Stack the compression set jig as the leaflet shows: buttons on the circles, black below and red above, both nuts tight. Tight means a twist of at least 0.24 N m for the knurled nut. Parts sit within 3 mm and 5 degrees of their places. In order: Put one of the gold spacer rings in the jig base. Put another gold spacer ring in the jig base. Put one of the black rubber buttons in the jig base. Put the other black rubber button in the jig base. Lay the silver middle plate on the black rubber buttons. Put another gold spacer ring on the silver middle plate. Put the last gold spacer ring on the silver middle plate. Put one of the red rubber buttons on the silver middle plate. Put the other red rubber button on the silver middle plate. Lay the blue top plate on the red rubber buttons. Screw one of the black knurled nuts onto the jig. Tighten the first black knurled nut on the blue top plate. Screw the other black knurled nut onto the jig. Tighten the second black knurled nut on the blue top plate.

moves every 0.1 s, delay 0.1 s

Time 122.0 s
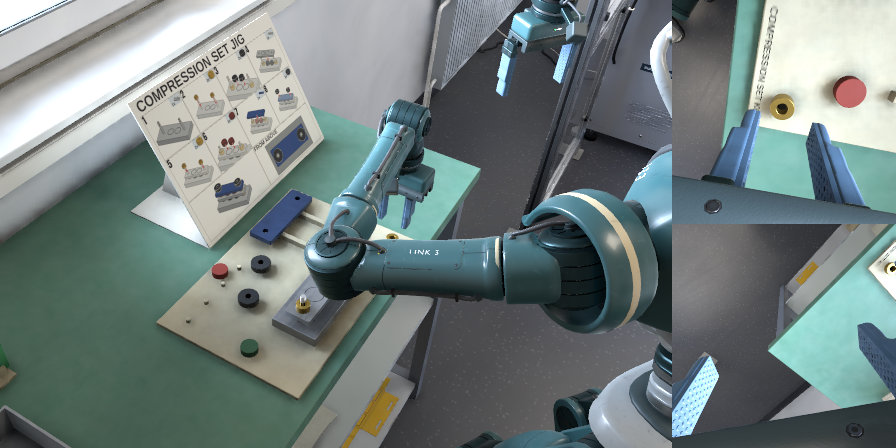C542 R591654516500600500410500457110e665611520 L538717498500600500414500551038e511677429

L501505500
hold
hold
L500511500
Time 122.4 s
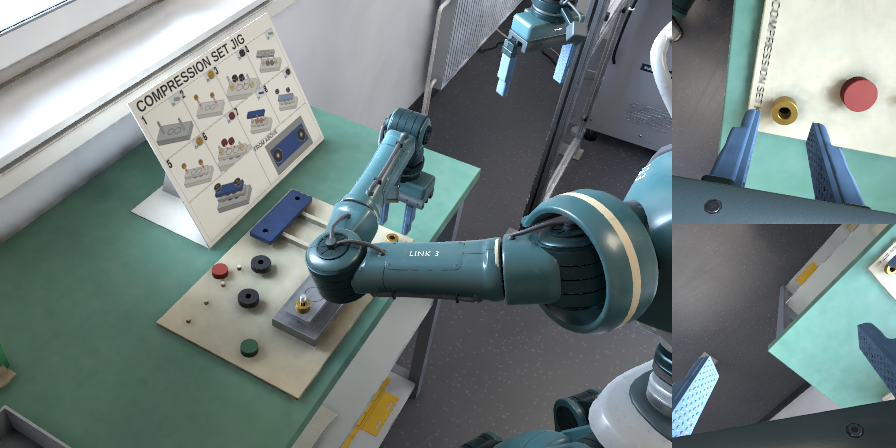C542 R591654516500600500410500457110e665611521 L539720498500600500414500551038e511677429

L500521501
L500524500
L500518500500500500476
L500511500
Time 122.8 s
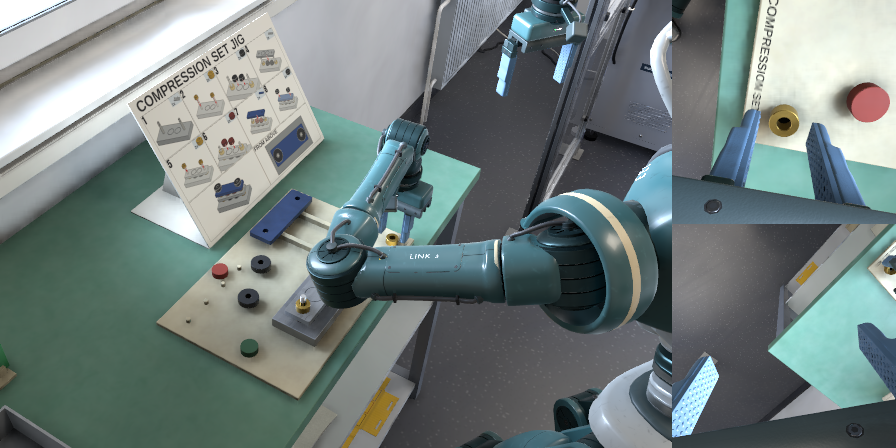C542 R591654516500600500410500457110e665611521 L539727498500600500414500551038e512680428

L500503500
hold
hold
hold
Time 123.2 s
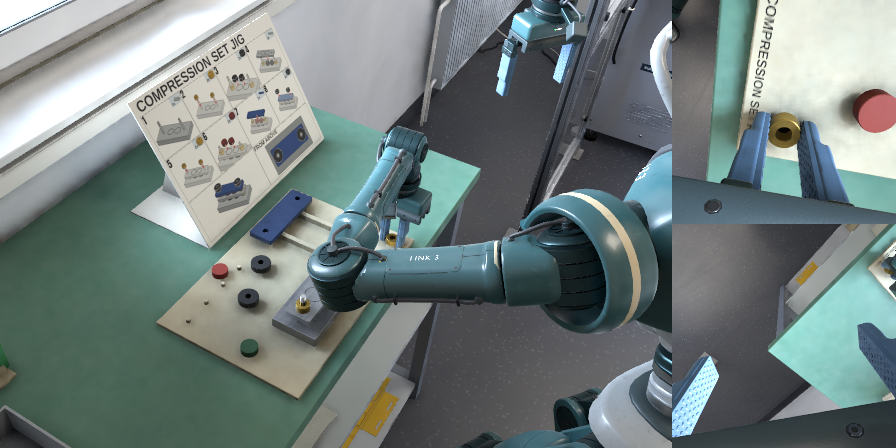C542 R591654516500600500410500457110e665611521 L539729498500600500414500551023e512681428

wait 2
L500487500
L499474500
L497465498
L495465495
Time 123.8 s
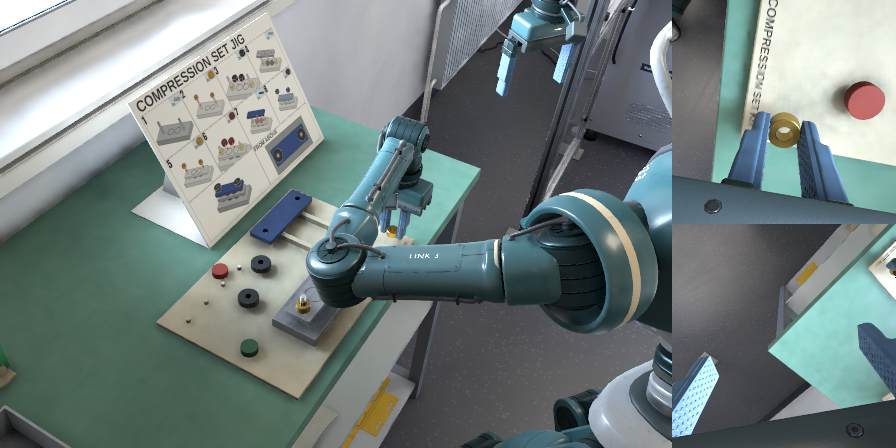C542 R591654516500600500410500457110e665611521 L538720497500600500414500551023e511678428

L491467491
L486470486
L482477481
L478483478
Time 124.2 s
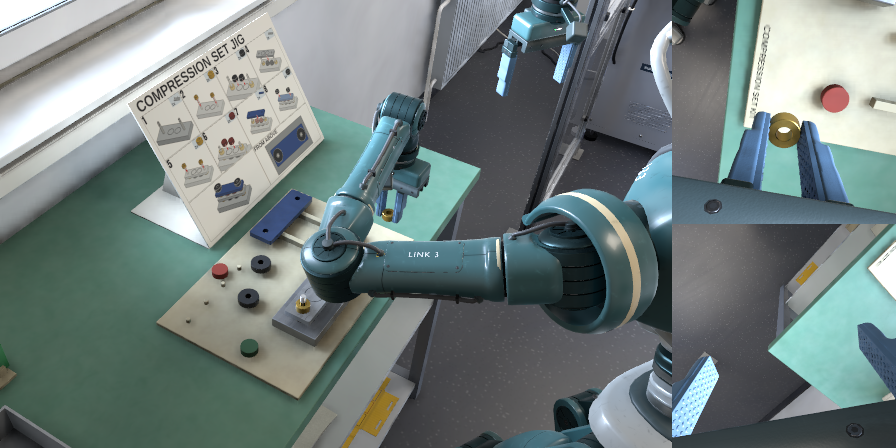C542 R591654516500600500410500457110e665611521 L533708492500600501414500551023e508672423

L474490473
L470495469
L466499465
L464501463
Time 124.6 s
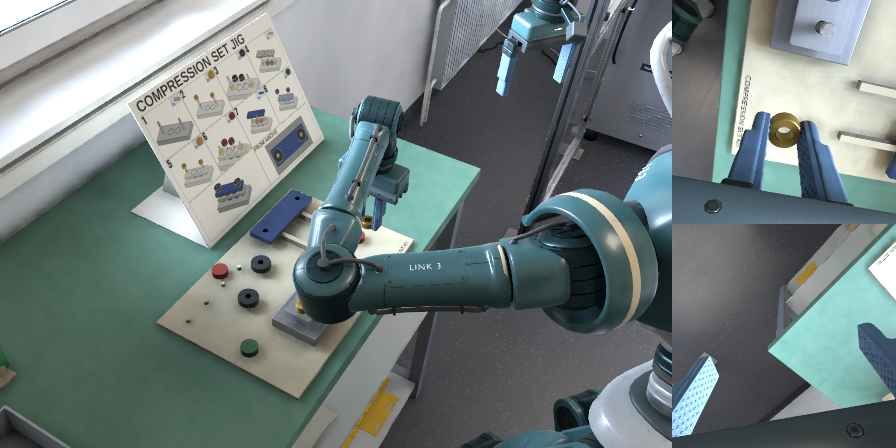C542 R591654516500600500410499457110e665611521 L521705479500600500414500551023e506667407

L470504469
L479506479
L490506489
hold
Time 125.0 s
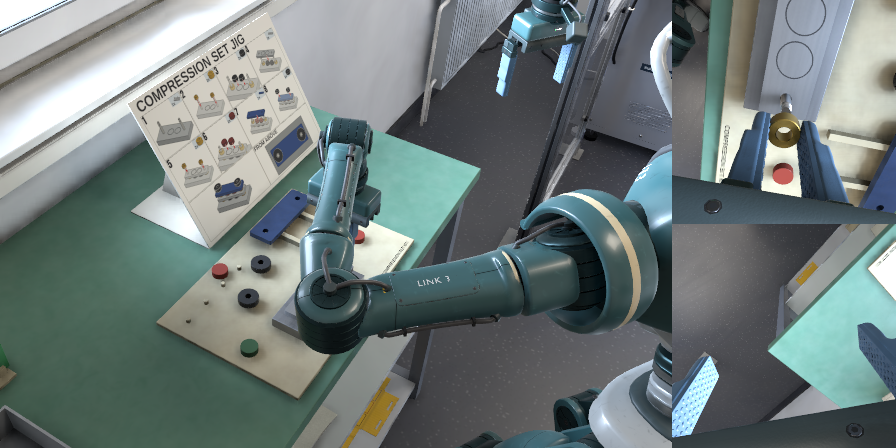C542 R591654516500600500410500457110e665611521 L512707469500600500414500551023e507663395

L500501500
hold
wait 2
L500503499500499500500
L501507499
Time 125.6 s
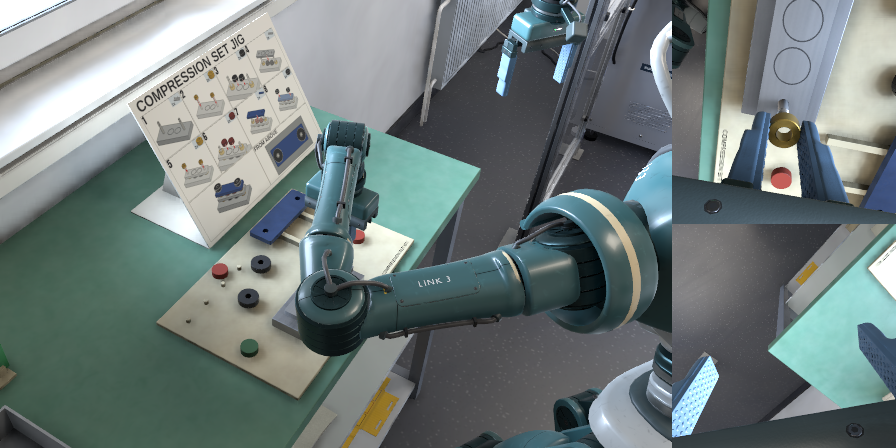C542 R591654516500600500410500457110e665611521 L512707469500600500414500551023e507663395

L501509499
L500509500
L499511500
L500515500
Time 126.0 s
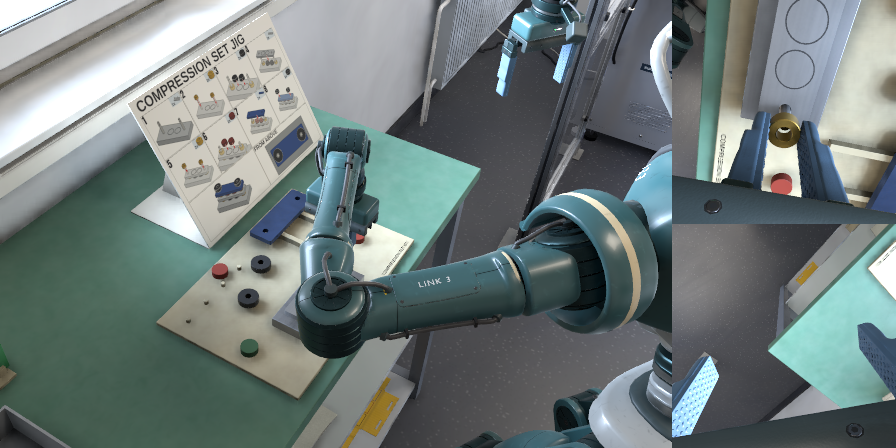C542 R591654516500600500410500457110e665611520 L512711469500600500413500550023e507663394

L500516500
L500513500
L500508500
L500504500500500500515
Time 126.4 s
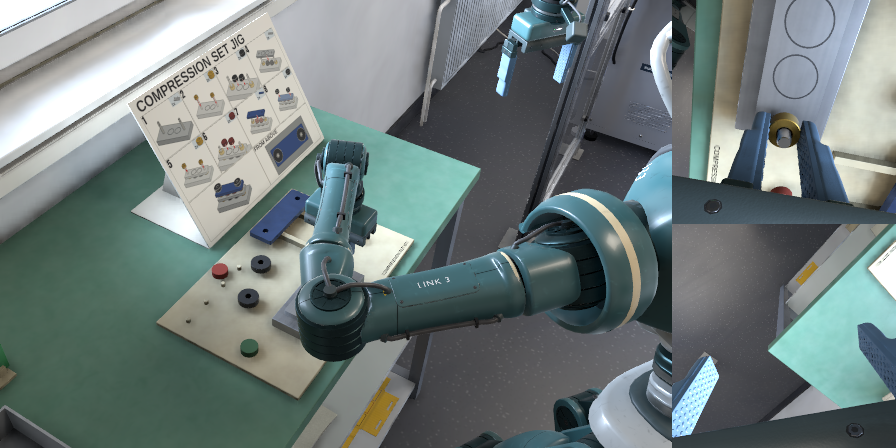C542 R591654516500600500410500457110e665611520 L512717469500600500413500550023e508664394

L500502500
hold
hold
hold
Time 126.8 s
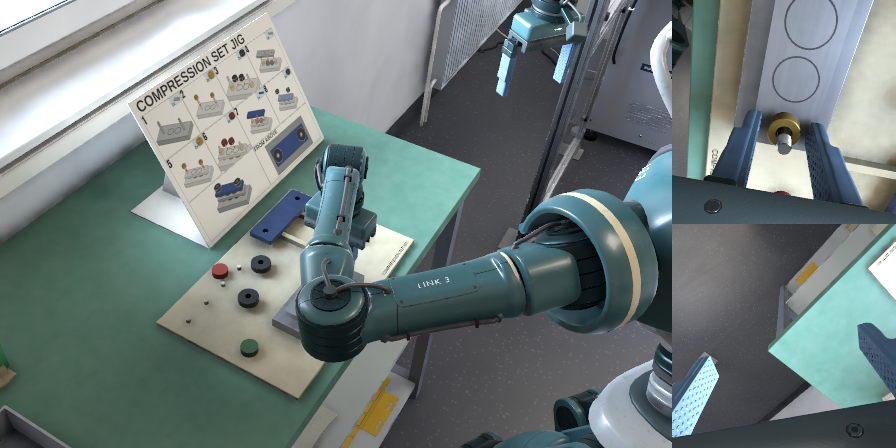C542 R591654516500600500410500457110e665611521 L512718469500600500413500550038e508664394

hold
L500488501
L501477502
L503473507e498496509
L505477514500500500505
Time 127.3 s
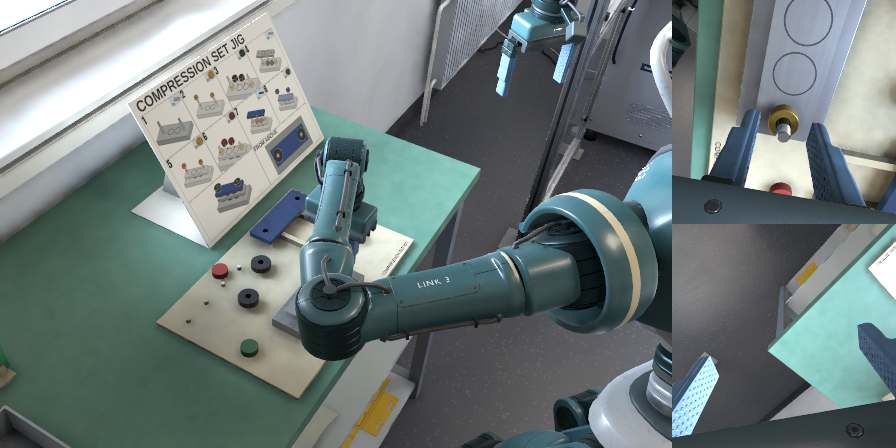C542 R591654516500600500410500457110e665611521 L512712470500600500413500550038e507664395

L508484524
L512492532
L514498538
L515502540
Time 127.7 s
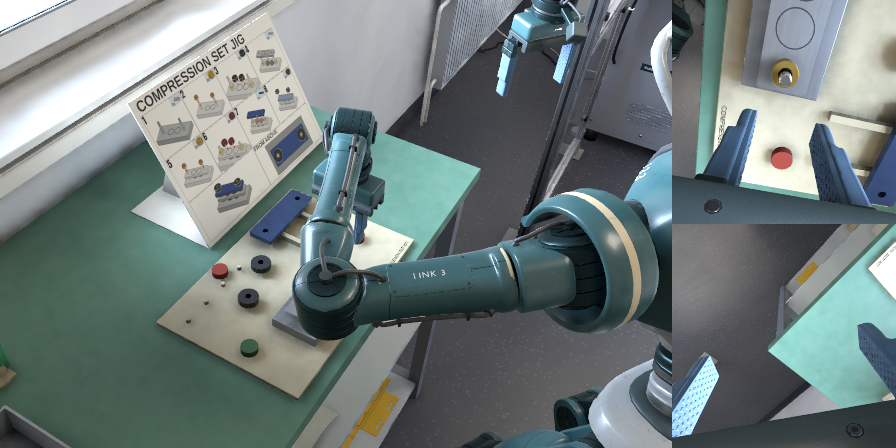C542 R591654516500600500410500457110e665610521 L515706478500600500413500550043e506666405

L513507536
L511513530
L508519523
L507523517
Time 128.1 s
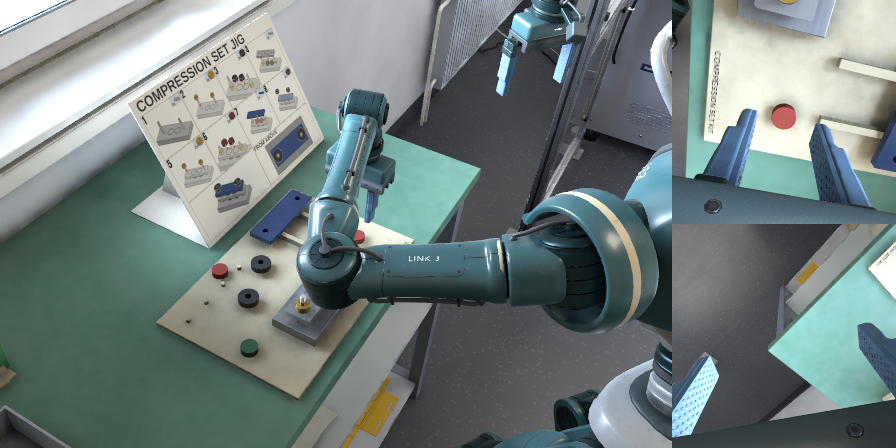C542 R591654516500600500410500457110e665610521 L521710495500600500413500550043e508672423

L504525510
L502522505
L500514501
L500505500
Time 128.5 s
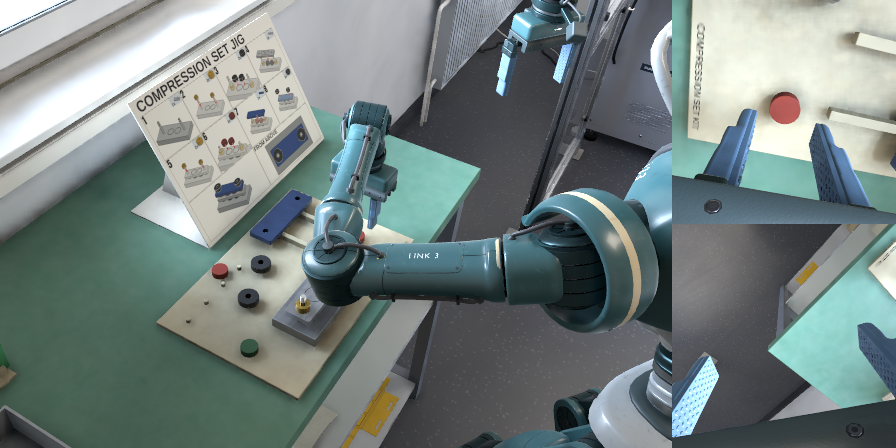C542 R591654516500600500410500457110e665610521 L522719499500600500413500550043e510676425

hold
hold
L499511500
L499521501
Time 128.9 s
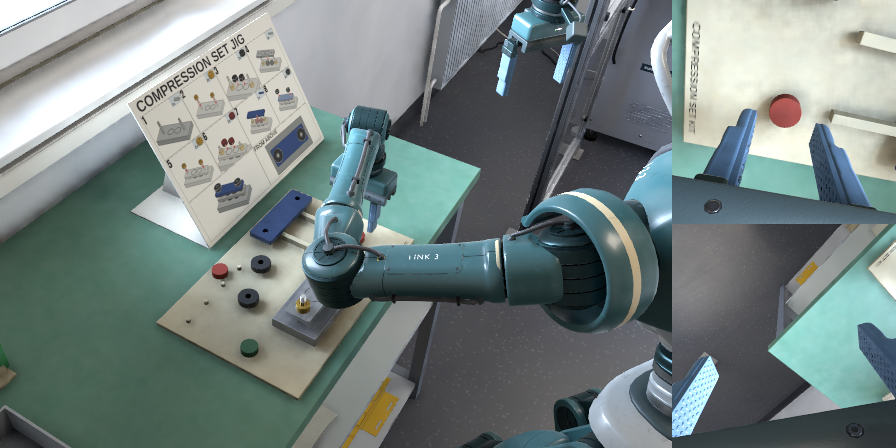C542 R591654516500600500410500457110e665610521 L522720499500600500413500550043e510676425

L500524500
L501519500
L500511500
Le499498500
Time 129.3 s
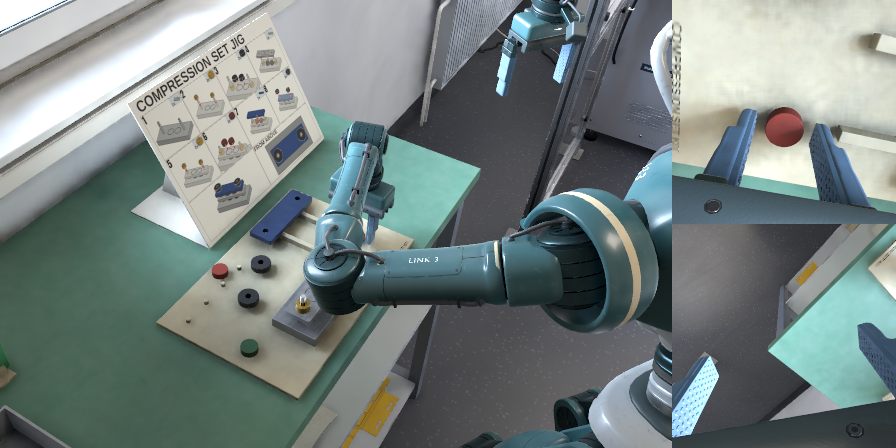C542 R591654516500600500410500457110e665610521 L522729499500600500413500550043e511679424

hold
L500499500500500500478
hold
L500499500
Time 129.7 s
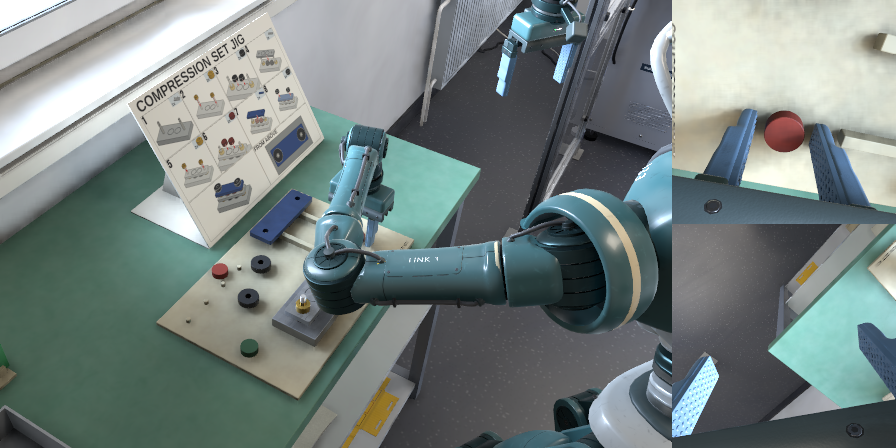C542 R591654516500600500410500457110e665611521 L522729499500600500413500550034e510678424

L500499500
hold
hold
hold
L500486500500500500490
